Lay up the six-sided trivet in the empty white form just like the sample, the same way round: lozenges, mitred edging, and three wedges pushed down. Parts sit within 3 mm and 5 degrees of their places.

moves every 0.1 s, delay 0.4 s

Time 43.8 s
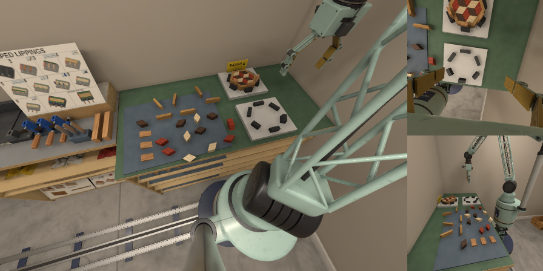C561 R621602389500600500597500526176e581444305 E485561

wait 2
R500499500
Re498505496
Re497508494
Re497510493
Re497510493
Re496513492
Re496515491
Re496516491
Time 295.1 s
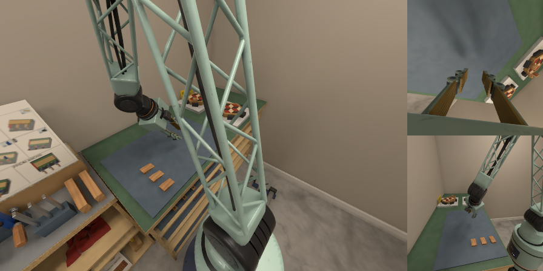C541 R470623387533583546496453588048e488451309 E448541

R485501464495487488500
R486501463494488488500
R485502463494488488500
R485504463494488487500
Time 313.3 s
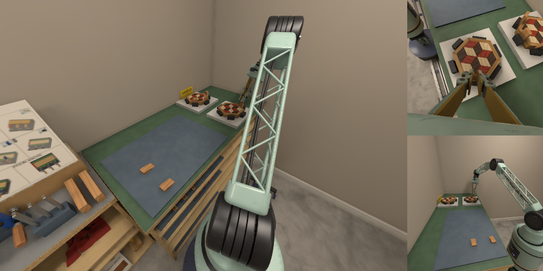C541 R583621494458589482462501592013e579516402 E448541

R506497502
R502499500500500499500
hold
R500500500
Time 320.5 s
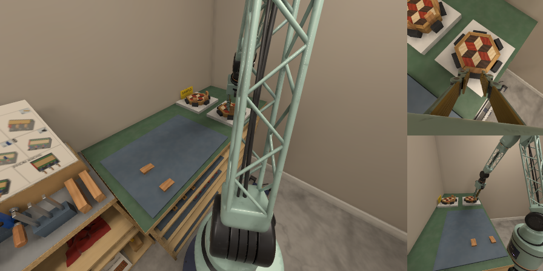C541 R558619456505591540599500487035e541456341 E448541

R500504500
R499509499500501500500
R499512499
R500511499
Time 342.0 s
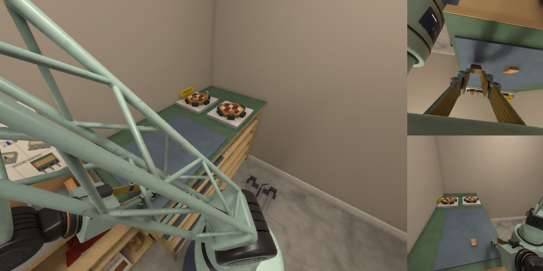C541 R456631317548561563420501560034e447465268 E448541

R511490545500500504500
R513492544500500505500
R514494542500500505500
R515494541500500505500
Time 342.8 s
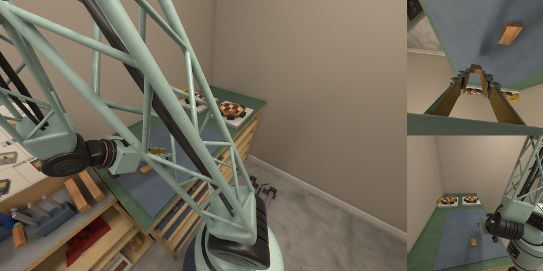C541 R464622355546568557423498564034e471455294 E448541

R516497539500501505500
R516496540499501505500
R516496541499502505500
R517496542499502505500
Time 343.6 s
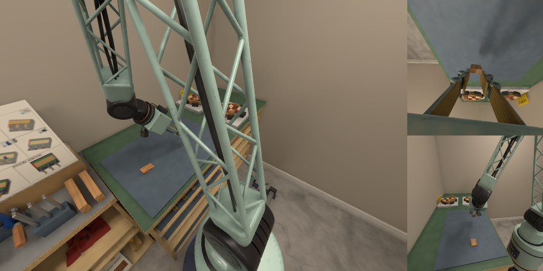C541 R478618391538579548429492570034e493451311 E448541

R525496544499502505500
R528497544499503505500
R530498543499503504500
R533497543499503504500
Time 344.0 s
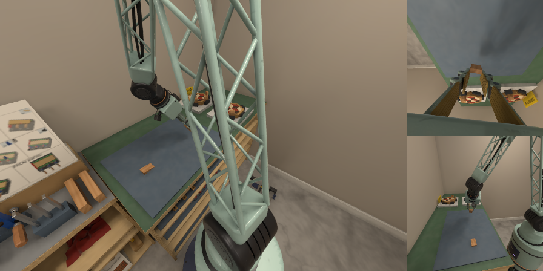C541 R487617410534584542432491573034e500451319 E448541

R535497542498503504500
R536498540498504504500
R538499538498504504500
R540499537498503504500
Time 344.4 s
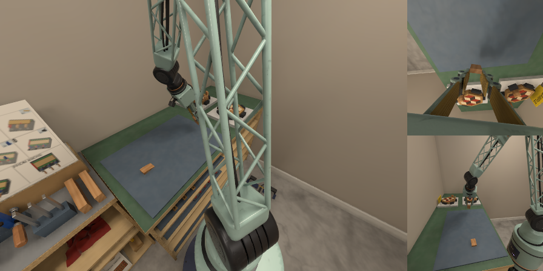C541 R501616432528589535437490577034e508453329 E448541

R542499536498503504500
R544499533498504504500
R545500531498504503500
R545500529497504503500
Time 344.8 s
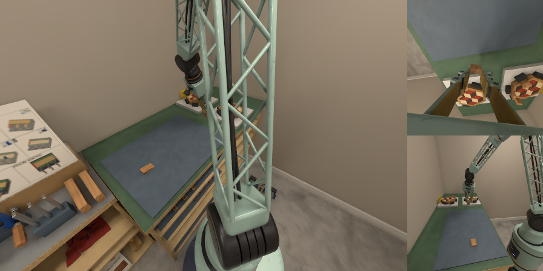C541 R515615447524593528442490581034e517456340 E448541

R546501530497504503500
R546501529497504503500
R545501528497504503500
R546500529497504503500
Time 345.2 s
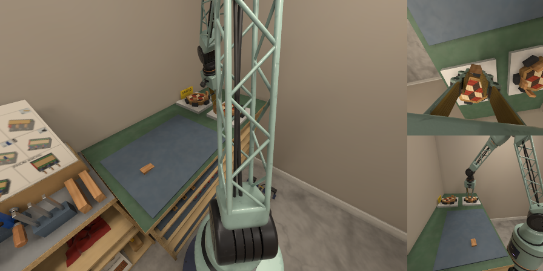C541 R537615463517596520448492585034e527461352 E448541

R546501529497504503500
R546501529497504503500
R545501528497504503500
R544502527497504502500
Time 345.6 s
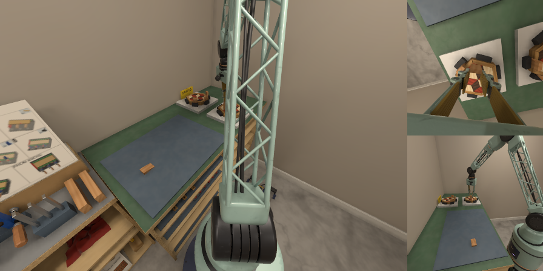C541 R557615475512598512453495588034e539469365 E448541

R541504526497504502500
R534506522498503502500
R523507514499502501500
R511506507
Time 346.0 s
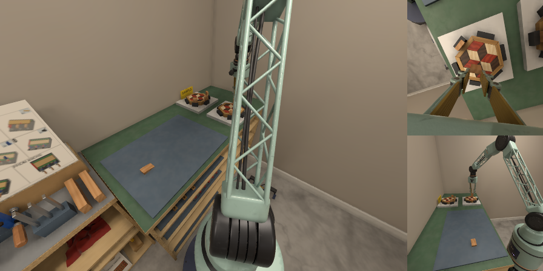C541 R577615488506600505459498591034e551481379 E448541

R503503503
hold
hold
hold
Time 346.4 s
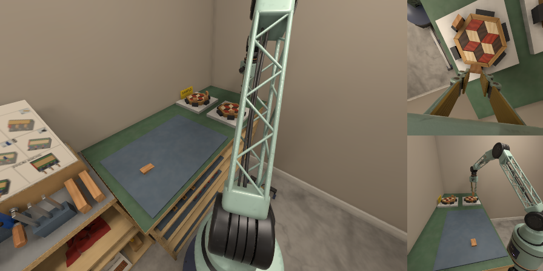C541 R588618495503600501462500593034e559490387 E448541

hold
hold
hold
hold
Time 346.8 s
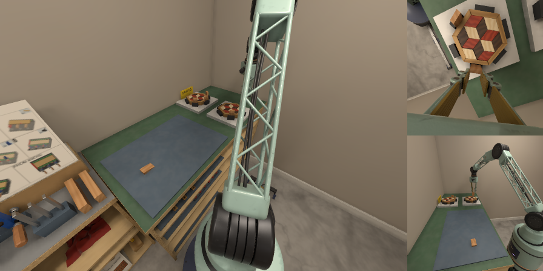C541 R588618495504600502462500593034e558490386 E448541

R501500501
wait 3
R499504501
R499508502
R500512502
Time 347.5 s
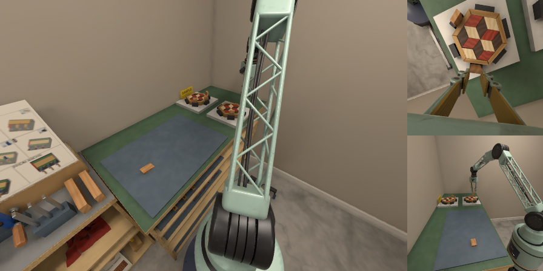C541 R588618495504600502462500593034e559490387 E448541

R500513501
R500512500
R500509500
R500506500
R499505500
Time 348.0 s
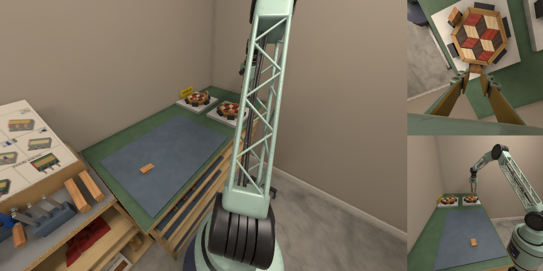C541 R588621496504600502462500593034e559492389 E448541

hold
R500501500
hold
hold
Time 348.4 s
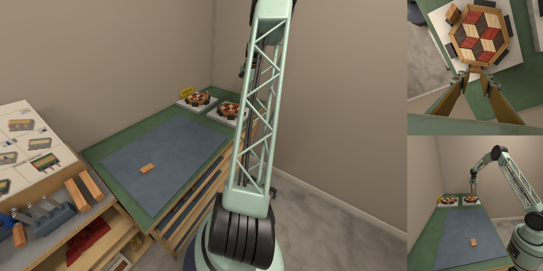C541 R588625496504600502462500593035e559493389 E448541

R501500500500500500514
hold
hold
hold
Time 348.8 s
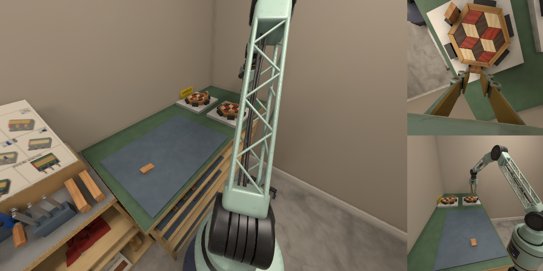C541 R587626496504600502462500593034e559493389 E448541

hold
hold
R499495500498500503500
R498487499496500510500
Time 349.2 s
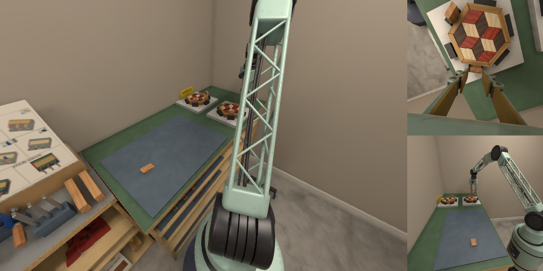C541 R588626496504600502462500593049e559493389 E448541

R495484498494500515500
R490488496494500517500
R486494496495500513500
R488496495497500507500
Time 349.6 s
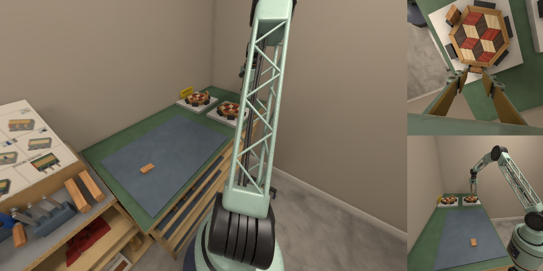C541 R587623496498600499462500593049e562494390 E448541

R490497496
R496499498
hold
R500500500500500501464
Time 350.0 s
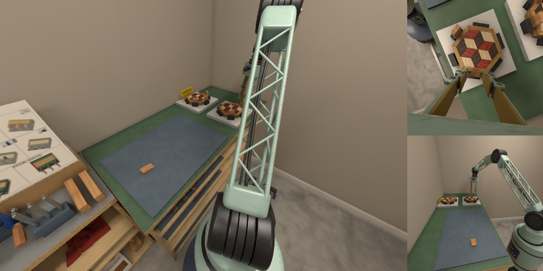C541 R583619494482598493462500593049e566498392 E448541

R500500500
hold
hold
hold
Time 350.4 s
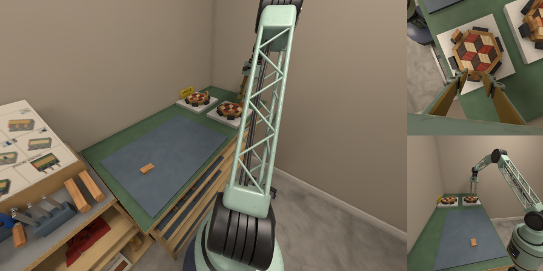C541 R581619493481598493462500593049e566498392 E448541

hold
R500501500
R500503500
R500506500
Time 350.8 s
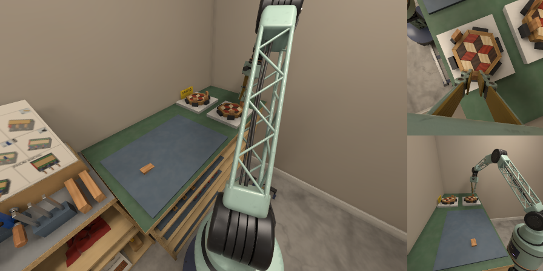C541 R581619493481598493462500593013e566498392 E448541

R500507500
R500505500
R500503500
R500502500
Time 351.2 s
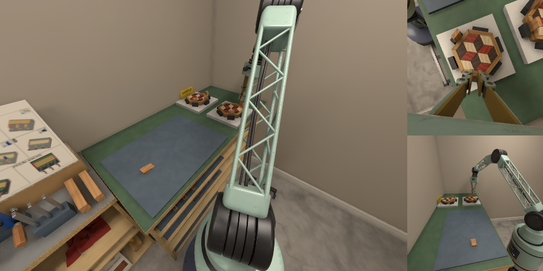C541 R581620493481598492462500593013e566498393 E448541

hold
R500501500
hold
hold
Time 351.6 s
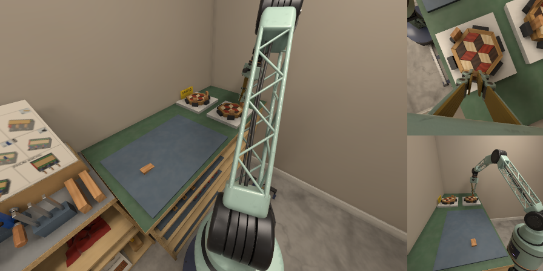C541 R581622493481598492462500593013e567499393 E448541

R500493500
R499487499
R492482494501499498500
R483483487502499497500
